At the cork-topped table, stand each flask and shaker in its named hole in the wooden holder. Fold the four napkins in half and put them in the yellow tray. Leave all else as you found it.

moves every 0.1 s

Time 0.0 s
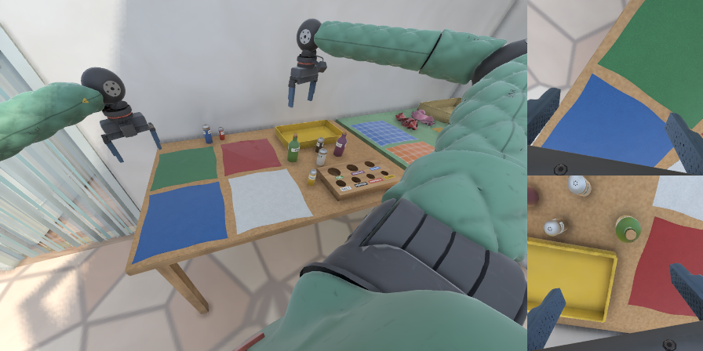C541 R537563436500600500424500435110e638518359 L393587376500600500576500565110e338553264 E460541

R500498498 L500498498
R501496498 L500496499
R501489498e495486503 L500490499e504494505
R501481498e495478503 L500481498e503485505
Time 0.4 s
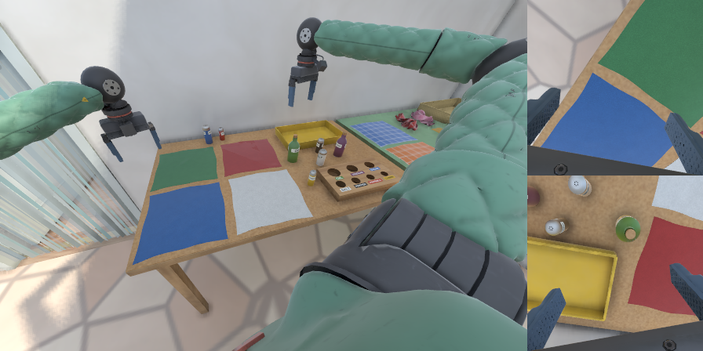C541 R537562436500600500424500435110e638519359 L393586376500600500576500565110e338554264 E460541

R501474497e494472503 L500474498e503479505
R501475497e494473503 L500476498e504482506
R500476498e494473504 L500477499e504483506
R500478498e494473504 L500478499e504482506
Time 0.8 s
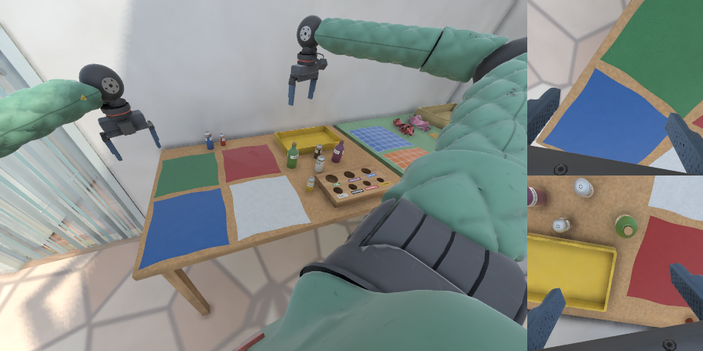C541 R537561436500600500424500435110e638518359 L393585376500600500576500565110e338553264 E460541

R501479498e495474503 L500479499e503482505
R501479498e495475503 L500479499e503482505
R501484498e495478504 L500484498e503486505
R501491498e495485504 L500491498e503493505
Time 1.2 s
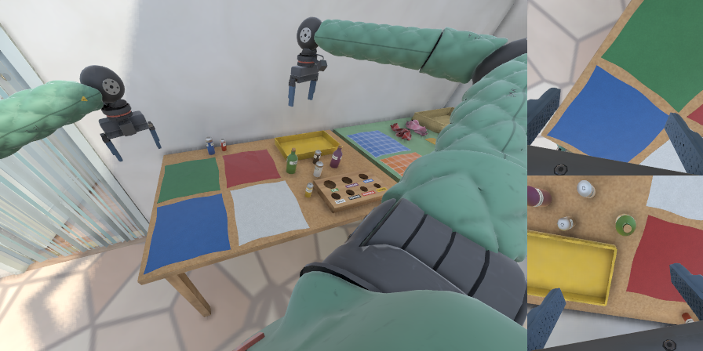C541 R537562436500600500424500435110e638518359 L393586376500600500576500565110e338553264 E460541

hold
hold
R500498498
L500498498
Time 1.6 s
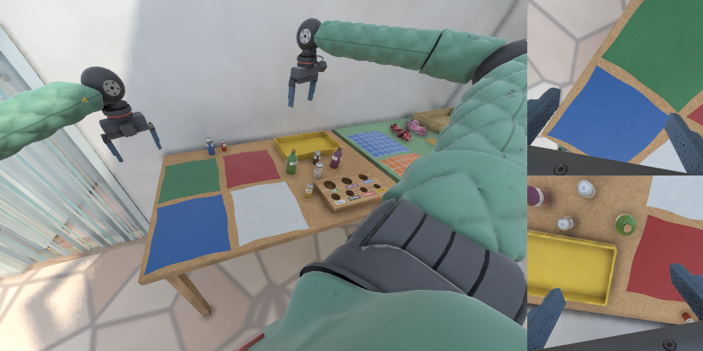C541 R537563436500600500424500435110e638518359 L393586376500600500576500565110e338553264 E460541

hold
B500496496
B501489488
B502481480
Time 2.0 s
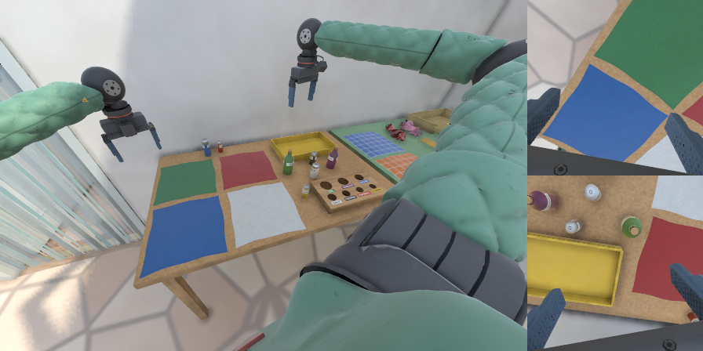C541 R538562436500600500424500435110e640518360 L393586377500600500576500565110e340553265 E460541

B502474472
B502466464
B502461459
B502458455
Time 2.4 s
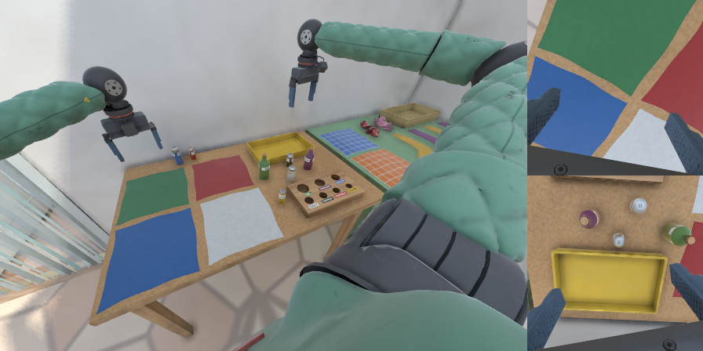C541 R538563436500600500424500435110e635519359 L394586376500600500576500565110e337553259 E460541

B502454450
B503454451
B503455452
B502459455
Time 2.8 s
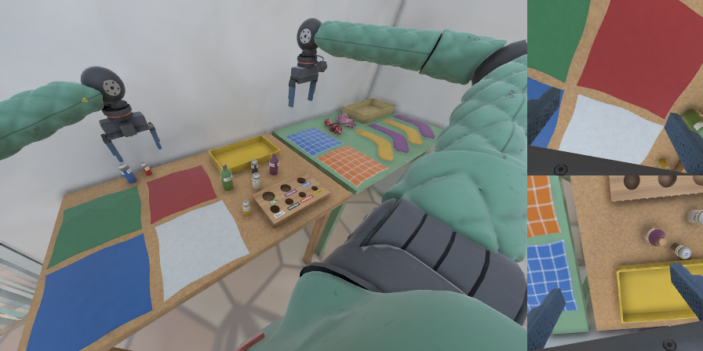C541 R537563436500600500424500435110e634518359 L393586376500600500576500565110e336553258 E460541

B502462459
B502467465
B501475472
B501482480
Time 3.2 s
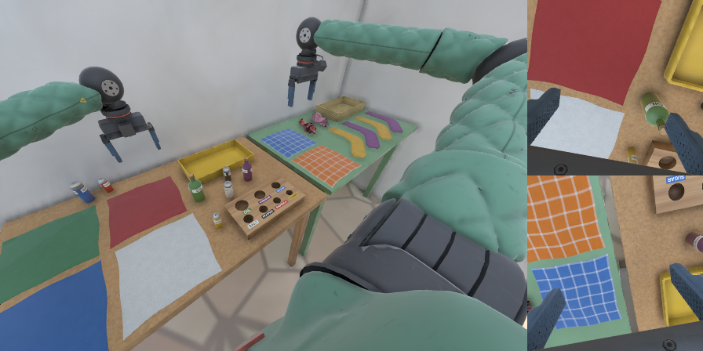C541 R537563435500600500424500435110e635517358 L392586375500600500576501565110e336553260 E460541

B501490489
hold
hold
hold
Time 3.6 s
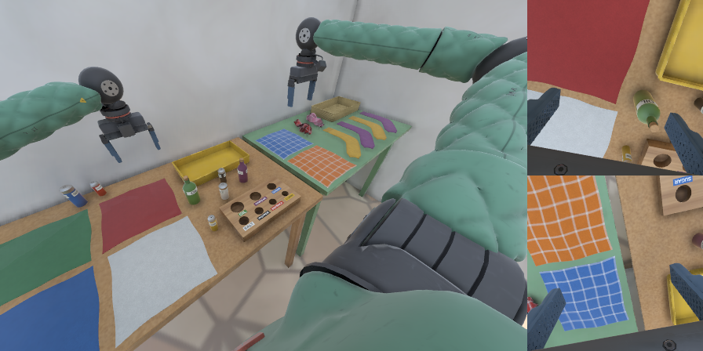C541 R537562435500600500424500435110e638517359 L392586376500600500576500565110e338553263 E460541

hold
hold
hold
hold
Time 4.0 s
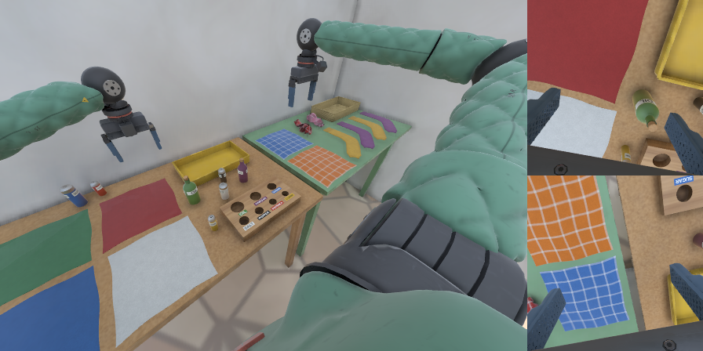C541 R537563436500600500424500435110e638518359 L393586376500600500576500565110e338553264 E460541

hold
E502500
E519501
E548502
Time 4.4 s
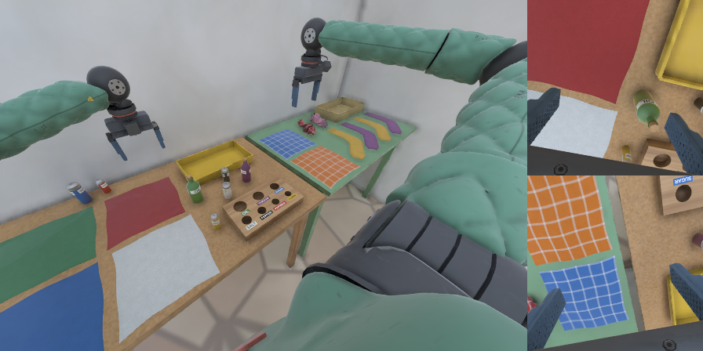C541 R545562434500600500422500438110e643518353 L399586380500600500578500562110e340553270 E462541

E578504
E594504
E590504
E565503
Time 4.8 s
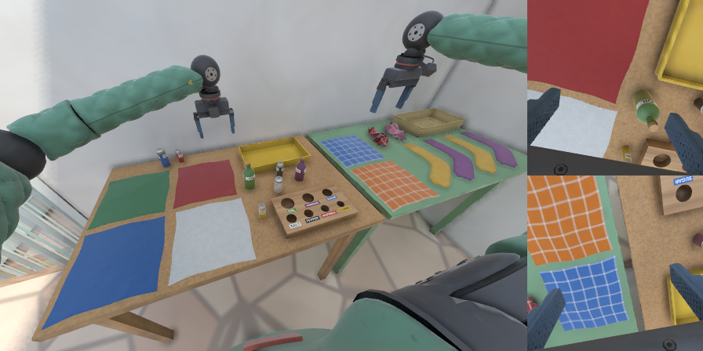C542 R617562404500600500404500471110e679517293 L461586407500600500596500529110e366552326 E483542

hold
hold
hold
hold
hold
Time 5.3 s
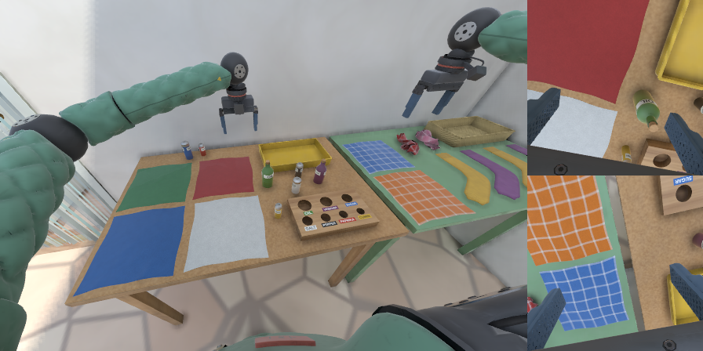C542 R631562394500600500402500478110e684517278 L476586410500600500598500521110e374552336 E488542

hold
L496499500
L490501501501500500495
L483502504503500500500
L477503506504500501490
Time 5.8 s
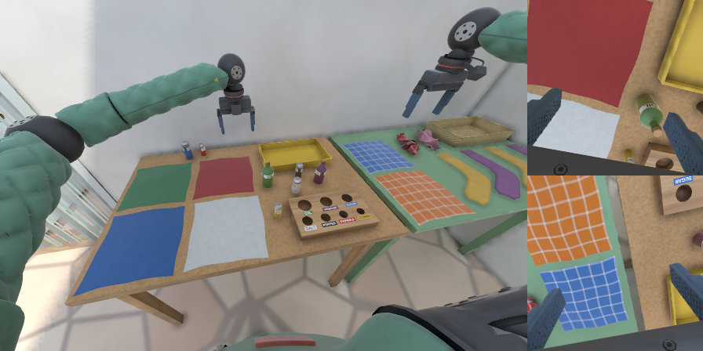C542 R631562394500600500402500478110e683517278 L472587411500600502598500521105e372553335 E488542

L469505508504500501500
L463507511505500501494
R500499498 L457508513506500501500
L454509514506500501494
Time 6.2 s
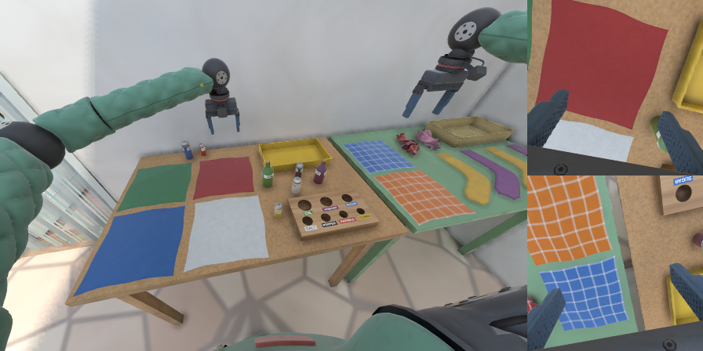C542 R631562394500600500402500478110e684517278 L457590416498600509598500521094e362554329 E488542

L454508513506500501500
L454508514506500501494
L454508514507500502500
L455508514507500502494
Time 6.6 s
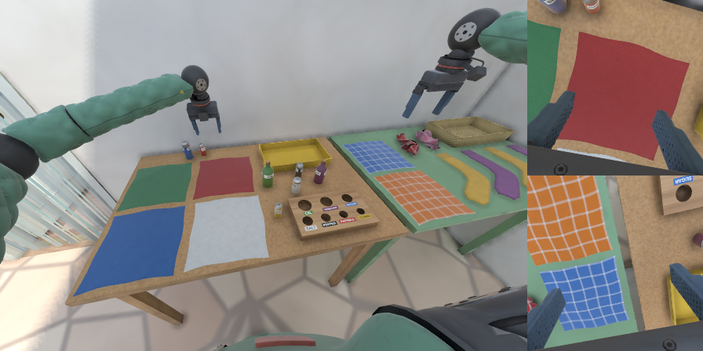C542 R632562394500600500402500478110e684517278 L437594422496598518598500521082e352556321 E488542

L454508514507500501500
L454508513506500501495
L454508513506500501500
L454509514507500502493
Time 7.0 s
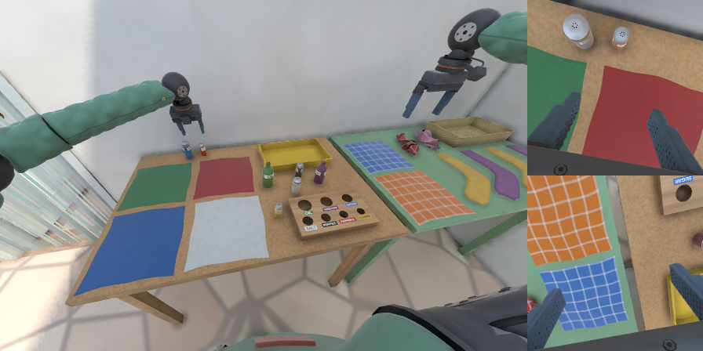C542 R632562394500600500402500478110e684518278 L417598429494596527598500521071e344558313 E488542

L454509514507500502500
L456509514506500501500
L466513513505500501500
L474520513504500501500
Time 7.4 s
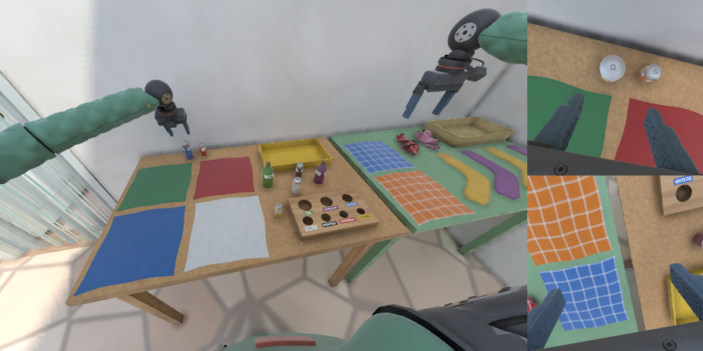C542 R632562394500600500402500478110e684518278 L399604436492593535598500521064e338561307 E488542

L488522511
L495521509501500500497
L499516506500500500497
L498510502
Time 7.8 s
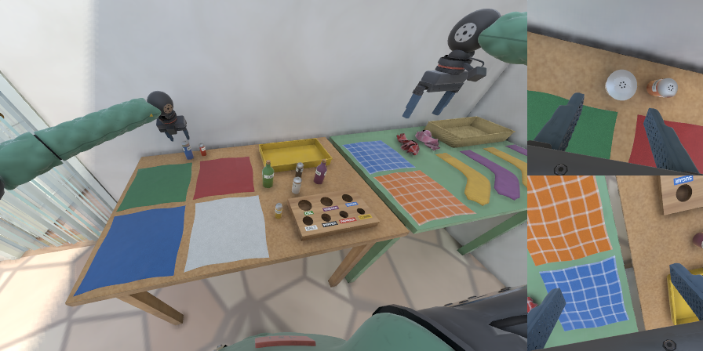C542 R632562394500600500402500478110e684518278 L396613440492593537598500521064e340565308 E488542

L499503500
hold
hold
hold
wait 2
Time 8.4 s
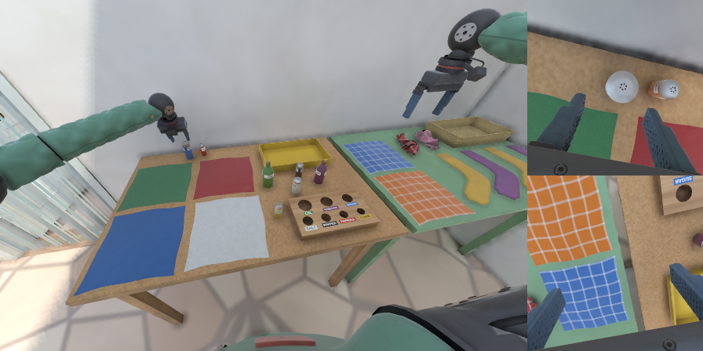C542 R632562394500600500402500478110e684518278 L396614440492593536598500521061e340566308 E488542

hold
hold
L499497498
hold
hold
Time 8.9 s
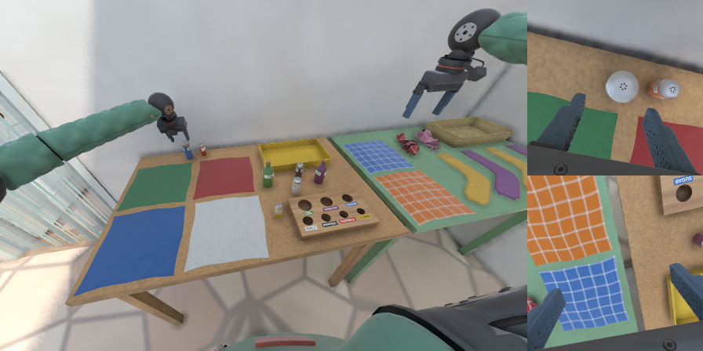C542 R632562394500600500402500478110e684518278 L396614440492593536598500521061e340565308 E488542

hold
L500502501
L500507503
L501514506
L501519509
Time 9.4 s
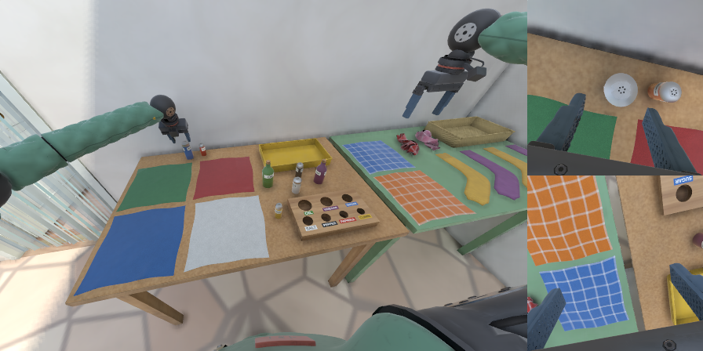C542 R632562394500600500402500478110e684518278 L396617441492593536598500521061e341567309 E488542

L500523511
L499526511
L498525509
L498522508
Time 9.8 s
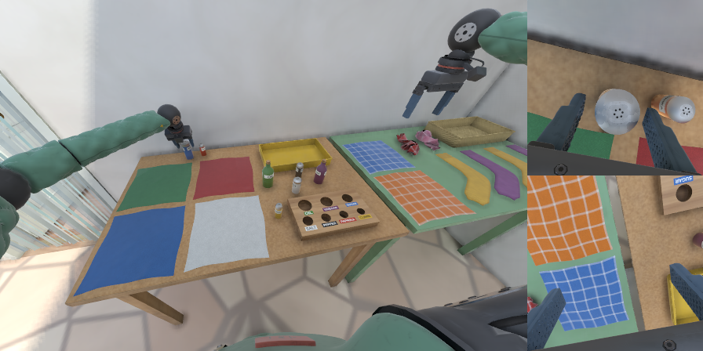C542 R632562394500600500402500478110e684518278 L396629447492593536598500521061e345572312 E488542

L499515505
L498510503
L498503501
hold
